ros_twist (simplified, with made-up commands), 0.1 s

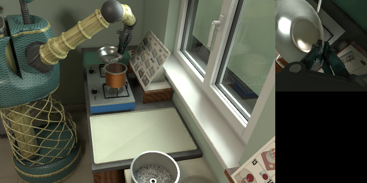R 637 -99 225, -33 -5 -94, 93 16 -34, 7. Base. Camera -42 -1590 1006, 40 72 -57, 89 -46 5

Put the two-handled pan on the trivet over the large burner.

twist: {linear: {x: -0.004, y: -0.001, z: -0.035}, angular: {x: 0.00, y: 0.00, z: 0.00}}
gripper: {position: 0.000}
cmd_vel: {linear: {x: 0.000, y: 0.000}, angular: {z: 0.00}}
